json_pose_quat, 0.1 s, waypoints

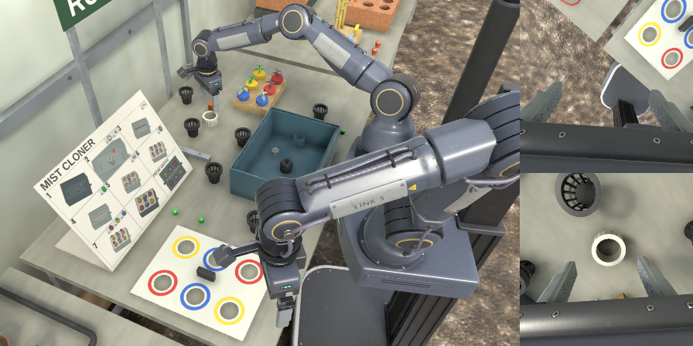R 622 -416 91, 0 0 -100, 67 -75 0, 76. L 321 399 325, 0 0 -100, 35 -94 0, 110. Base. Camera 312 792 1025, 7 -69 -72, -99 -13 3
{"right": {"position": [0.622, -0.416, 0.091], "rotation": [0.002, -0.934, -0.356, 0.001], "gripper": 0.076}, "left": {"position": [0.321, 0.399, 0.325], "rotation": [0.000, 0.984, 0.176, 0.001], "gripper": 0.110}, "base": [0.000, 0.000, 0.000]}

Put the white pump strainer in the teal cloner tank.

{"right": {"position": [0.628, -0.423, 0.065], "rotation": [-0.001, -0.926, -0.378, -0.002]}, "left": {"position": [0.321, 0.400, 0.325], "rotation": [0.002, 0.985, 0.174, 0.000]}, "base": [0.001, 0.000, 0.001]}
